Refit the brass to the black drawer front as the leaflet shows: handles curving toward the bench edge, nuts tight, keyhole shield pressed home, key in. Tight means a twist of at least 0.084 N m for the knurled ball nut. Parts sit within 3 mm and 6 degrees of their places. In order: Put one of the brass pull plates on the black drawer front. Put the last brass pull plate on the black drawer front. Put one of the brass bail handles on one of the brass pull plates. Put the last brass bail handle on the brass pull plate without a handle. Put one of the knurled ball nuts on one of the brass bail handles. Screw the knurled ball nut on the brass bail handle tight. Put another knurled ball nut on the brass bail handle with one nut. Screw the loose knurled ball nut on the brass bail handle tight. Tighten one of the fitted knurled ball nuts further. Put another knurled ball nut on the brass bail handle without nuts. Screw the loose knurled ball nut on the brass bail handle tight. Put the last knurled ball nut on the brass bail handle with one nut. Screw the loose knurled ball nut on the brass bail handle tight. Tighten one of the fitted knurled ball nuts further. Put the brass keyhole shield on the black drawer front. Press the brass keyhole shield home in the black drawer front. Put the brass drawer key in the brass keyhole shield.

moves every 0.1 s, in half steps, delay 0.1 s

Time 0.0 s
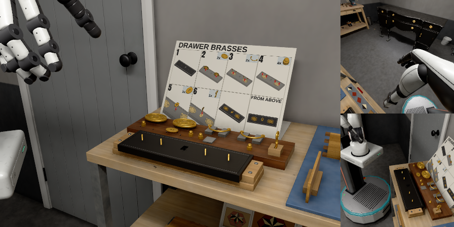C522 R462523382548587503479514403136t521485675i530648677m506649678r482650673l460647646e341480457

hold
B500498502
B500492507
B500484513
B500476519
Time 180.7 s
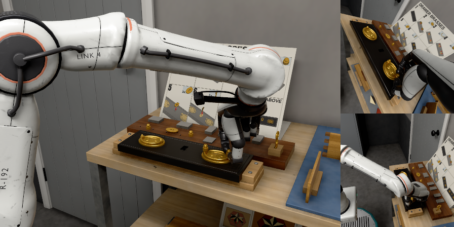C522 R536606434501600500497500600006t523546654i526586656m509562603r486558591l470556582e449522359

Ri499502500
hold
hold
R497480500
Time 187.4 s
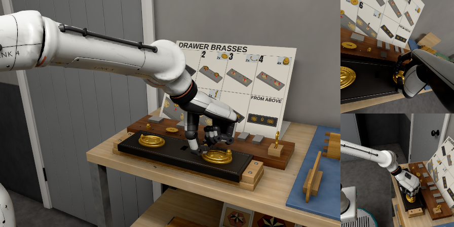C522 R522606441501600501587499550000t514555654i535576657m509563598r486559588l470557579e426520347

Rt512506496i495493495
Rt512508496i496493495
Rt512509495l500500501
hold
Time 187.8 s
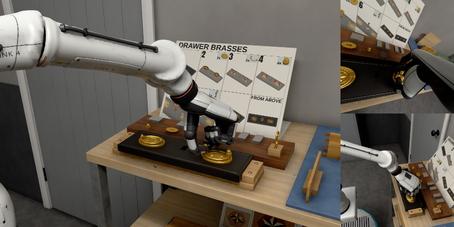C522 R522606440500600501587499550000t520552654i528580657m509563598r486559588l470558580e426520347

Rt504498500i498501500
Rt502495500i498504499m500500501
Rt501495500i499504499
Rt497497500i503503500
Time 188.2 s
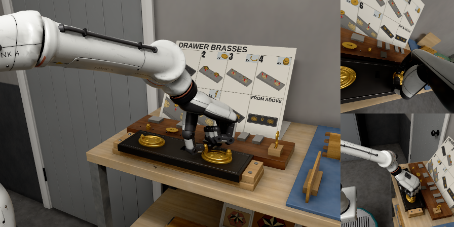C522 R522606441501600501587499550003t525548654i525583656m509563598r486559588l470557580e426520347

Rt491501500i509499500
Rt486505500i512495500
Rt488507500i509494500
Rt495507499i503493499
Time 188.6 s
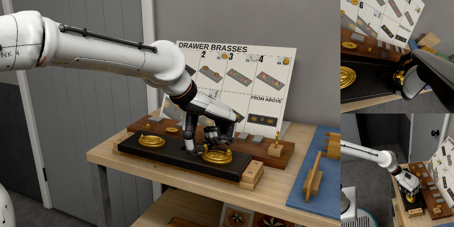C522 R522606441501600501587499550001t513550654i537581656m509563599r486559588l470557580e426520347

Rt503509499i497492498
Rt509510498i494490496
Rt510506499
Rt509505498
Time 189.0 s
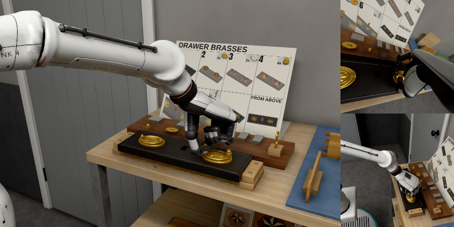C522 R522606441501600501587499550000t513557654i536575656m509563599r486559588l470557580e426520347

Ri495494496
Rt510505497
Rt511505496i495494495
Rt512506496i495493495
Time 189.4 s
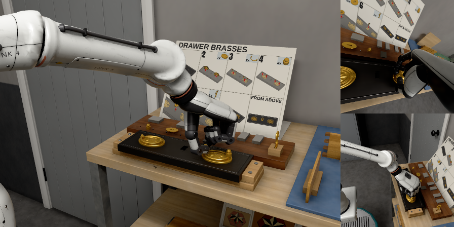C522 R522606441501600501586499550000t514556654i534577657m509563599r486559588l470557580e426520347

Rt513507496i495493495
Rt512508495
Rt512509495i499491495
Rt506499500i499501500
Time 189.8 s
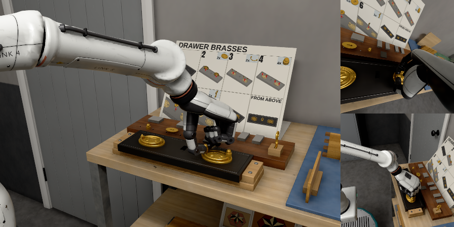C522 R522606441501600501586499550000t521552654i527580657m509563599r486559588l470557580e426520347

Rt504497500i498503500
Rt503495500i499505500
Rt499497499i501503499
Rt493499499i507501499
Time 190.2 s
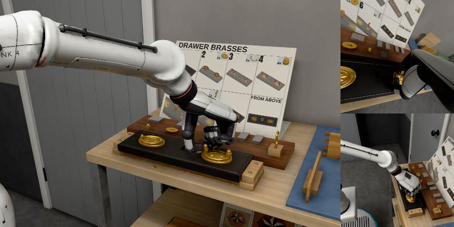C522 R522606441501600501587499550005t526547654i526584657m509563599r486559588l470557580e426520347

Rt487504500i511496500
Rt487507500i511494500
Rt492507500i505493500
Rt501508499i500492498
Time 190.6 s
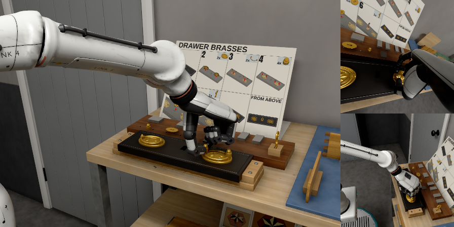C522 R522606441501600501587499550000t511552654i538580657m509563599r486559588l470557580e426520347

Rt507509498i495490496
Rt509510497i494490495
Rt508506499i495493497
Ri495494496
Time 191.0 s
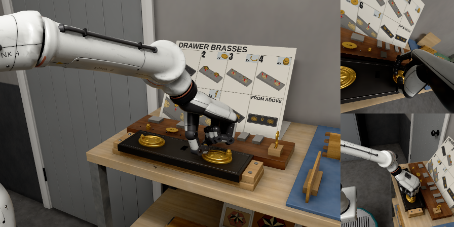C522 R522606441501600501587499550000t513557653i537574656m509563599r486559588l470557580e426520347

Rt509505498i495494496
Rt509505497
Rt510505497i495493495
Rt511505496i495493495
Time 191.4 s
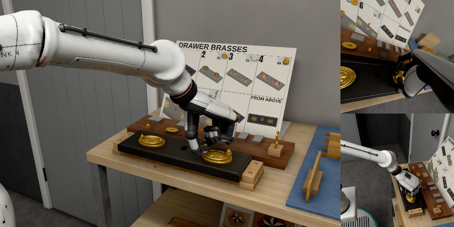C522 R522606441501600501586499550000t513556654i535576657m509563599r486559588l470557580e426520347

Ri496493495
Rt511506496
Ri498493495
Rt507505497i499494496
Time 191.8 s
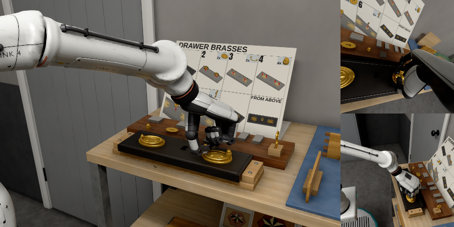C522 R523606440501600501587499550000t516555653i531578657m509563599r486559588l470557580e426520347

Rt504498499i501500498
Rt502493501i502505500
hold
Rt503495501i499504501
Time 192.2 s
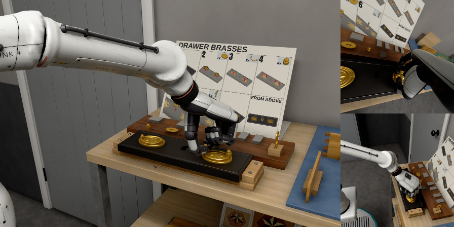C522 R522606441500600501587499550001t518550653i532582656m509563599r486559588l470557580e426520347

Rt504497500i496502500
Rt506498500i495501500
Rt499500500i501500500
Rt500501500i499501500m500499503r500499501
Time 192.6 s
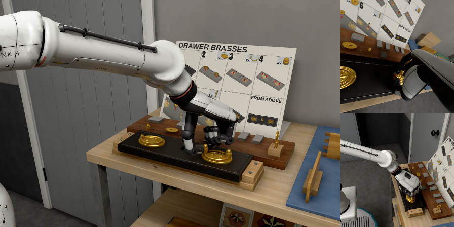C522 R522606441501600501587499550006t523546654i527585656m509563599r486559588l470557580e426520347

Rt502501501i497502500m499499507r499500503l500498504
Ri497502500
Rt502498500i498502500r500500503
Rt501498500m500500501l501500501
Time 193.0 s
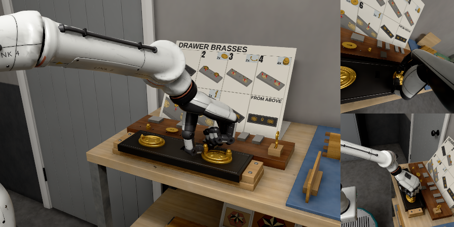C522 R522606441501600501587499550006t524547655i526587657m508562605r485558591l469556584e426520347

Ri499501500r500499502
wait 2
R500482500
R498466504
R493462525
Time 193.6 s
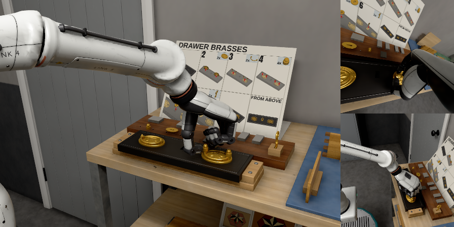C522 R522603441501600501587499550008t524545655i525588657m509562606r486557593l470556585e425520347

R488470549
R483484573497500500500
R479494590
R478500594
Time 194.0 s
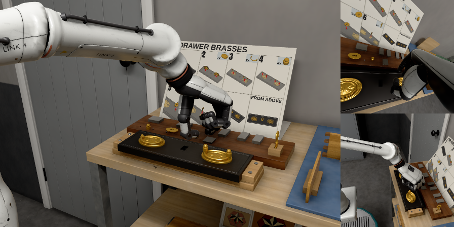C522 R519598453501600500587499550008t524545655i525588657m509562606r486557593l470556585e431520353

R478502594
R478508585
R483516570
R490526542503502500500
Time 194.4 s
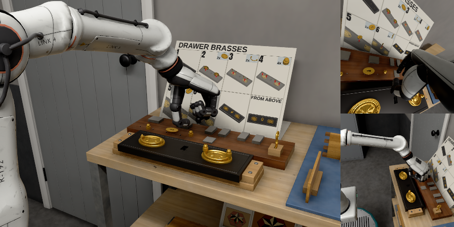C522 R515600473501600499587500550008t524545655i525588657m509562606r486557593l470556585e438521365

R497530514
R500516497
R500504494
hold
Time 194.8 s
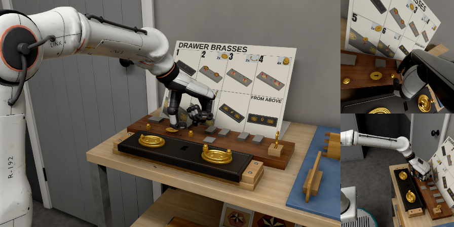C522 R514604476501600500587500549008t524545655i525588657m509562606r486557593l470556585e438522367

hold
hold
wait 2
R504512507500498500500
R508526514
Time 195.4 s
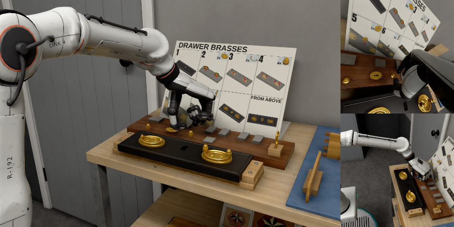C522 R514605477501600500587499549008t524545655i525588657m509562606r486557593l470556585e439522368

R507534510
R503532503
R501518499
hold
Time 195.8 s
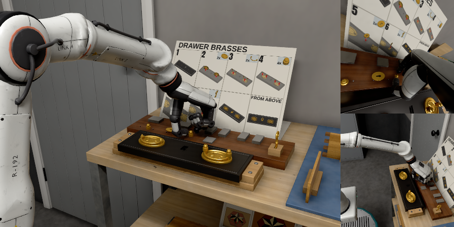C522 R515612479500600500587500550008t524545655i525588657m509562606r486557593l470556585e440523371

R500498497
hold
hold
R499500499
R499502499
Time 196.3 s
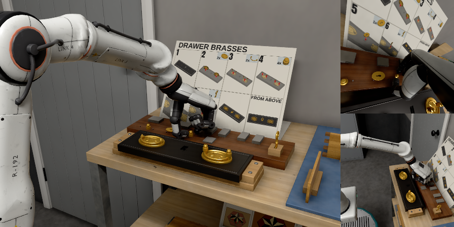C522 R515612479501600500587500550008t524545655i525588657m509562606r486557593l470556585e440523370

R499502499
R500504497
R500498497
hold
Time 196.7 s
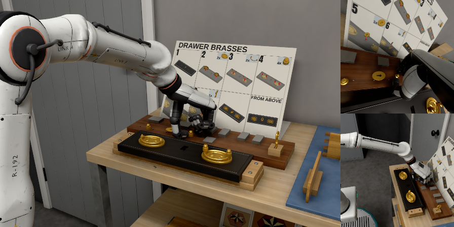C522 R515612479501600500587499550008t524545655i525588656m509562606r486557593l470556585e440523370

hold
hold
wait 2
Rt500506500i501495500
hold
